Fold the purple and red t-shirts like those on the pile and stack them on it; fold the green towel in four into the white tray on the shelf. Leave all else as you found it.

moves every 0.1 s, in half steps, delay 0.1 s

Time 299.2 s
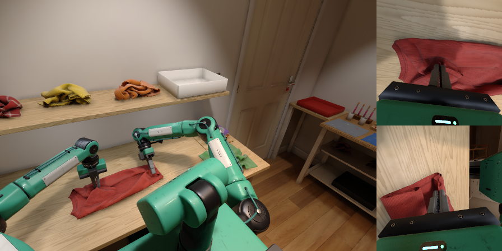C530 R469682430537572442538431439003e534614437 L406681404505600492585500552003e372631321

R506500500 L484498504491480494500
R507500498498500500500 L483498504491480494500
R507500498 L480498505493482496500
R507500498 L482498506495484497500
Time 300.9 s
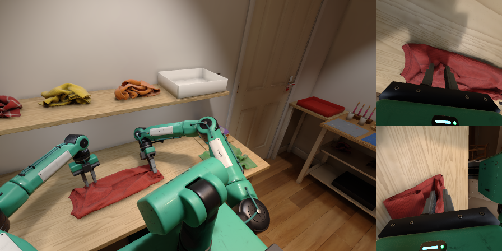C530 R470681432537572441539431439017e535615438 L398679406516598488572497569024e372632323

R492474508517480515505 L486482490513506497504
R496478501518474517500e500466485 L484488490513506499500
R493482496520472518500 L483492487511508499500e488502472
R492484492520472518500 L481492487511508499500e489498470
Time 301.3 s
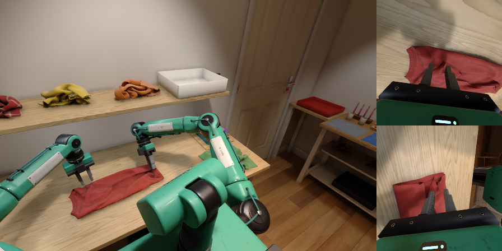C530 R467676434536582456555443438022e535609436 L395676405517599497575489565028e369632317

R490486489518472519504 L483494487511506499500e490500475
R488488489518472519500 L483496487510506501500e490506475
R488490489516472519500 L485498488510508501503
R490490489516472519500 L485498488508508500500
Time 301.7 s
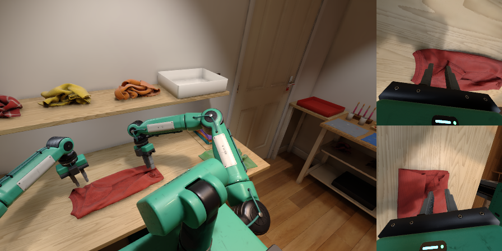C530 R465673432532592475573460445026e537602433 L391675402517598504578484560031e367632310

R491490487514470518500 L488498491504508501500
R492488483514470518500 L490496491503506503500
R492490482512470518504 L490498491503506503500
R493490478512470519500 L488498491504508501500
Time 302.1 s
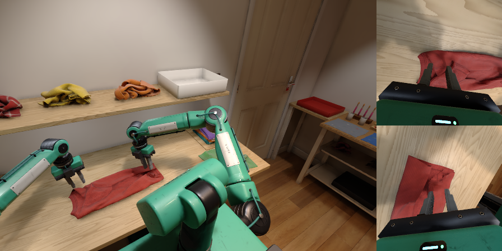C530 R462672429523597491588475459026e540597431 L388675400517598506581483555031e365633306

R493490478513470520503e520482495 L488498491504508501503
R494492476513470520500e518482494 L490498491503508503500
R494492474512470518500 L492498492503508503500
R496494476511474515500 L496498493501508502500
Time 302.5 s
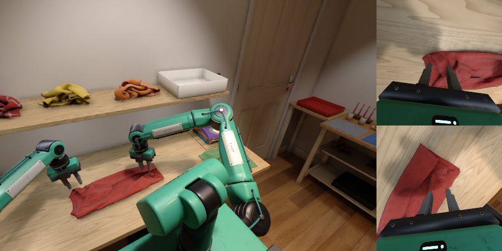C530 R461670424510599504597492478031e545593430 L385675398516598508585482550034e364634303

R497494481509480513500 L495498495501506502500
R499496487506488510500
hold
hold
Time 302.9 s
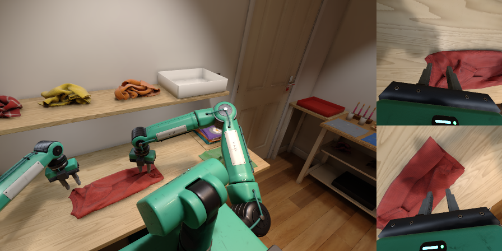C530 R460669421501599511600500490031e548592430 L384675398515599508587483547034e364634302

hold
R502498499 L502498499
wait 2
L504498499
hold
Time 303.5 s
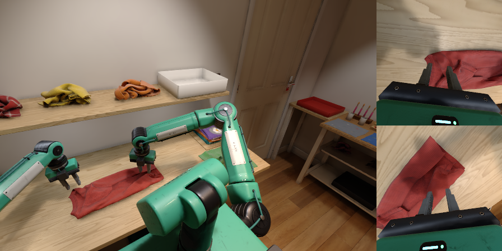C530 R460669421501599511599500490031e549592430 L384675398515599508587483547034e364634302

L502496499
hold
R499498496500498500503
R485500478504492501500
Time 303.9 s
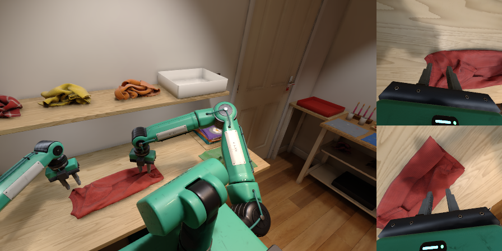C530 R460669421501599511599500490031e549592430 L384675398515599508587483547034e364634302

R470502457507486504500
R455504441511480507500e448486478 L502500500498500501500
R447504433515476508500 L502500500496500501500
R442504429514474510500 L504500501
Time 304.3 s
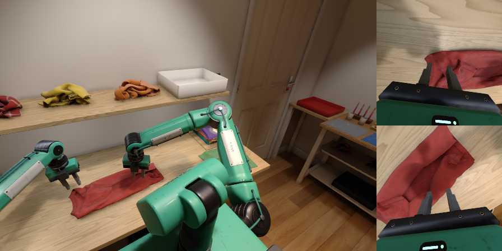C530 R452670412496599516600504501034e542590427 L384675398515599507587484547034e364634303

R437506430514474510503 L504500501498500501500
R433506438514474510500e429496463 L505500503496500501500
R428508441515474508500e426498458 L505498503496500501500
R427508444512476503500e422506457 L504500501495500503500
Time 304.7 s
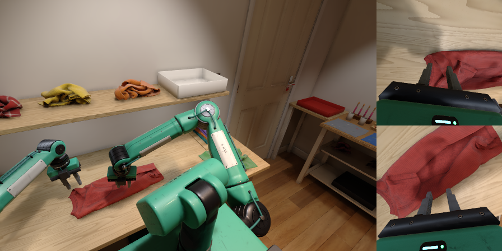C530 R438672398486596525597508521034e528587420 L385676398515599504587485547034e365633305

R427510446511480499503e418512458 L504500501493500504500
R426512450509482496503e417518454 L505502503491502504500
R426514450507484496500 L505504503491502504500
R426514450508484494500 L505506503491500504500
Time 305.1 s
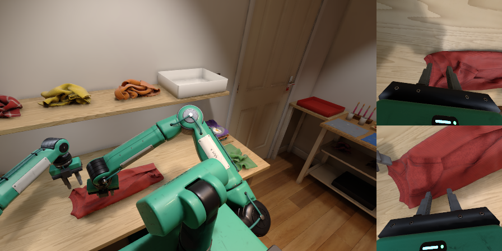C530 R422674386484594530593504535037e511589410 L385676399512599499587490547034e366632308

R428514451510484494500 L505504503490500506500
R435514457510486494500 L505504503491500504500
R447510466507490496500 L503504503493500504500
R470506480502494499500 L504502501
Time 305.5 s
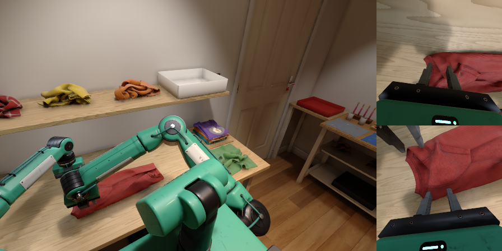C530 R407678377486593534589497545037e495595399 L385678400510599492587495548034e368632312

hold
hold
hold
R500502498 L504504499
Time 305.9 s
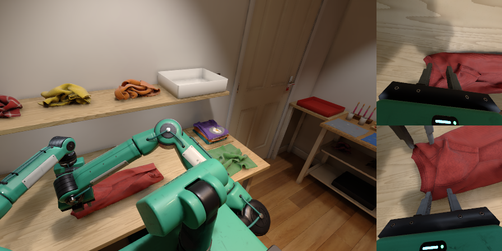C530 R405678375486593534589497546037e492597396 L386678400509599491588497548034e368632314

R498508500 L504512499
R498512500 L506518500
R500514500 L506520501
R502516499 L506520501
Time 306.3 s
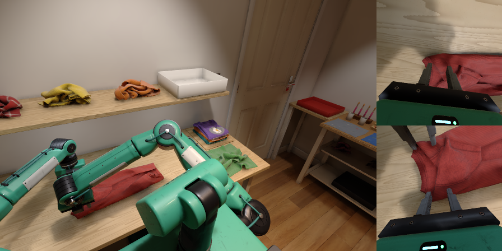C530 R404680375486593534589497546037e491598396 L386681400509599491588497548034e368633313

R502518499 L504520501
R502520499 L504522499
R502520499e491508496 L504522499
R502518500500500500497 L502518500
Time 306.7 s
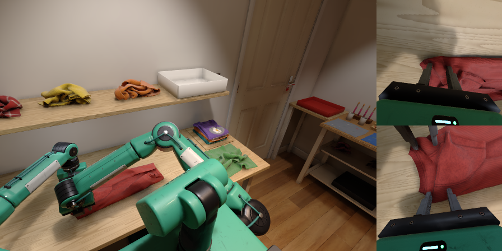C530 R404685375486593534589497546037e490600396 L387686400509599491588497548034e368635314

R502514500502500500508 L502512500
R502508499
L502502499
hold
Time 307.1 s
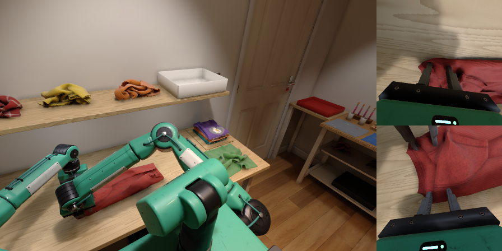C530 R404687375485592535589497546035e489600395 L387688400508599491588497548035e368637314

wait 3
R502504499498500500494 L502502499500500500494
R502504499498500500490 L502504500500500500490
R502504499500500500493
L502504500498500500497
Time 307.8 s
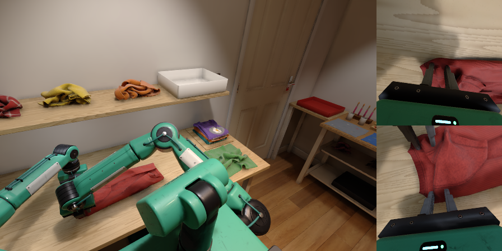C530 R404687375485593535589497546025e489601396 L387688400508599492588497548025e367637314

L502504499
hold
R502504500500500500494 L502504499500500500493
hold
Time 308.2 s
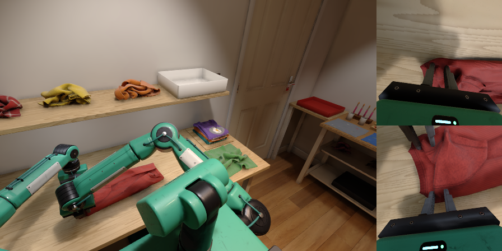C530 R404687375485592535589497546022e489601395 L387688400509599491588497548023e368637314

hold
R502504500498498500493 L502504500500500500494
hold
R502504499500500500500
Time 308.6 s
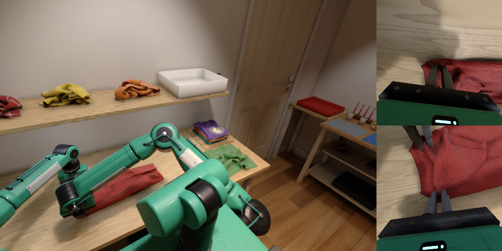C530 R404687375485593535589497546011e489601396 L387688400508599491588497548011e368637314

hold
R502504499500500500495 L502504499500500500494
R502504499500500500495 L502504499500500500494
hold
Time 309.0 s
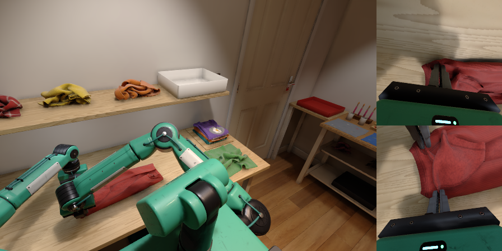C530 R404687375485592535589497546004e489601395 L387688400508599491588497548004e368637314

hold
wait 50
R504492501502500500500 L504490501502500500500
R505478503505500503500 L505474503505500503500e501482496
R509462504509498506500 L507460504511500507500
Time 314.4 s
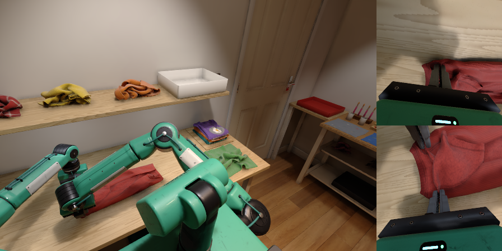C530 R404686375485592536589496546004e489600395 L387687400508599492588496548003e367637314

R515452506512498509500 L513450505512500509500
R520452511513498514500 L518450511513500514500
R523456514514496516500 L521454514512500518500
R527460517513494516500 L527460517512500518500
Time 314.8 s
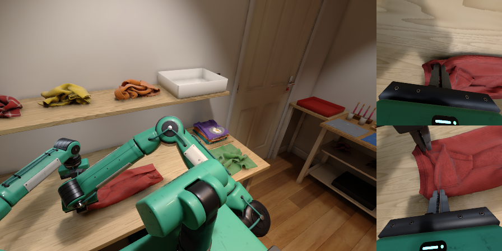C530 R407677377477587544588500547004e493593394 L389678402500600501588499548003e368631312

R529464518513494516500 L529464518512500518500
R529470518511496513500 L529470516511500515500
R525476515508498510500 L526476513509500513500
R515486506504498507500 L516486508
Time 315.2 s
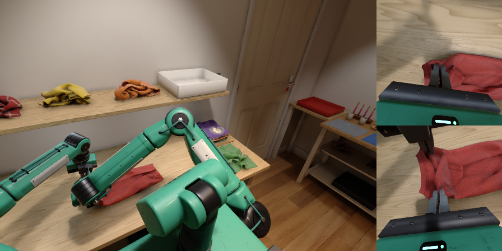C530 R412670381467580550586504551004e501584395 L395671406489599509587506548003e369626314

hold
hold
hold
hold
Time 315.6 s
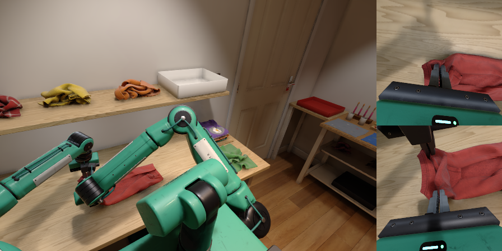C530 R413669381464579551586506551004e504582395 L396670407487599510587507548003e370625315

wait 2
R502498500
B500497500
B500487500
B500473500
B500458500
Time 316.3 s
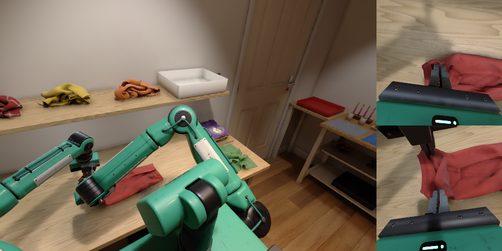C530 R414669382465579551586505551004e505582396 L397670407487599511587506548003e372625316

B500447500
B500441500
B500441499
B500445499
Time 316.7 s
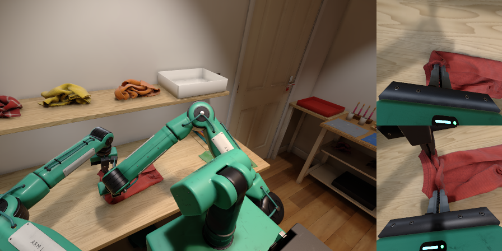C530 R432669394464579551586506551004e523582408 L415670419487599510587507548003e389625328

B500453499
B500465500
B500480500
hold
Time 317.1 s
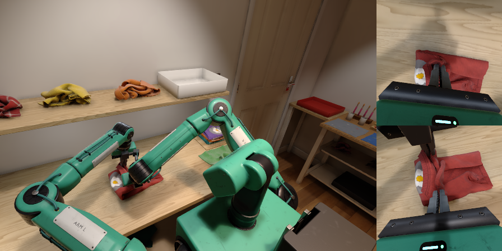C530 R450669406464579550586506551004e540582420 L433670431487599510587507548003e406625340

hold
hold
hold
hold
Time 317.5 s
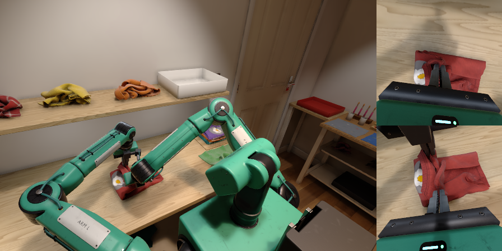C530 R450669406465579551586505551004e540582420 L432670431487599510587506548003e406625340

hold
hold
hold
R509500504497496505500 L509500504494500507500
